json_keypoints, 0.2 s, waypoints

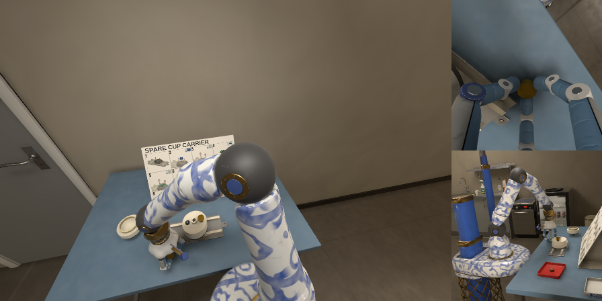R 288 304 22, 0 0 -100, -37 93 0, 21, tips 0 -18 146, 16 9 146, -16 9 146. Base. Camera 26 139 678, 79 -11 -60, -14 -99 0
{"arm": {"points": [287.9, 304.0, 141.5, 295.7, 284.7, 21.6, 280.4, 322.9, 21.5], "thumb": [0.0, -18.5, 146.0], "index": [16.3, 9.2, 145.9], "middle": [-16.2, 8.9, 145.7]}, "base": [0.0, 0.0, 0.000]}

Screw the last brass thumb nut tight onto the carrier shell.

{"arm": {"points": [287.8, 304.0, 141.8, 292.7, 292.1, 21.8, 283.3, 315.5, 21.8], "thumb": [0.0, -5.7, 140.2], "index": [-0.4, -0.1, 137.3], "middle": [-0.3, -0.1, 137.1]}, "base": [0.1, -0.2, 0.000]}
